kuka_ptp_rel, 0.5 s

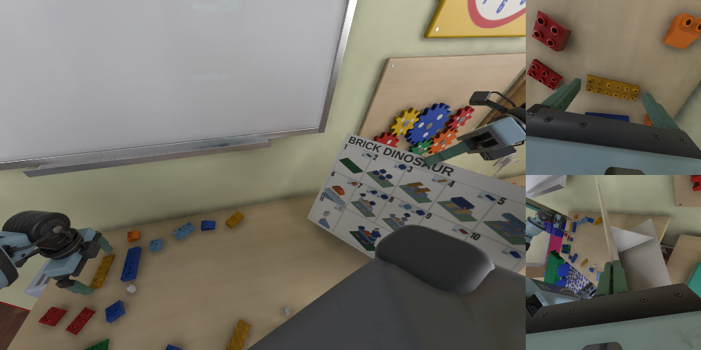R joints 145 117 -90 101 -55 98 -15, 289 -553 320, 43 59 -68, 32 -81 -49, 3. L joints 105 36 -100 70 -91 72 108, 594 284 25, -1 0 -100, 96 -28 -1, 110. Torso joints 427. Base. Camera 178 -40 565, 67 -36 -65, -47 -88 0

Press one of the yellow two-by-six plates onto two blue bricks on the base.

R: GRIP(0.0)
L: PTP_REL {A1 -0.85, A2 -0.31, A3 -0.11, A4 -0.70, A5 -0.28, A6 -0.79, A7 -0.27}
